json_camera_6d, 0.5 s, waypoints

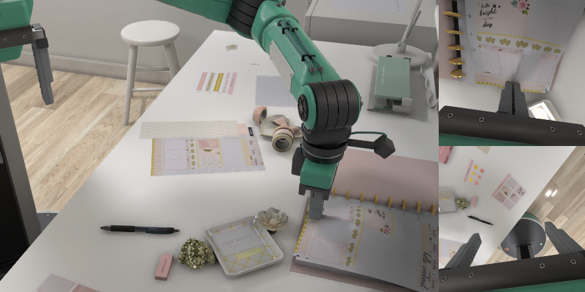R -264 -49 615, 0 84 55, -88 26 -40, 110. L 164 110 892, 1 82 57, -34 54 -77, 2. Camera 638, 0 -84 -54
{"right": {"position": [-0.264, -0.049, 0.615], "rotation": [0.476, 0.480, -0.736, -0.879, 0.258, -0.400], "gripper": 0.110}, "left": {"position": [0.164, 0.110, 0.892], "rotation": [0.940, 0.188, -0.287, -0.342, 0.544, -0.766], "gripper": 0.002}}

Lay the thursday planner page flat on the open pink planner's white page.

{"right": {"position": [-0.264, -0.050, 0.615], "rotation": [0.476, 0.480, -0.737, -0.879, 0.259, -0.400], "gripper": 0.110}, "left": {"position": [0.165, 0.137, 0.918], "rotation": [0.942, 0.184, -0.279, -0.334, 0.545, -0.769], "gripper": 0.003}}
